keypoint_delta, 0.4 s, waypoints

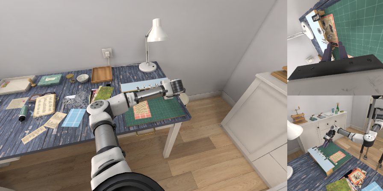R 120 544 601, -16 73 66, 16 68 -71, 22. Camera 1379, 0 70 72, 100 0 0

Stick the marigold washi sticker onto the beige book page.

R541509506496457525493468538
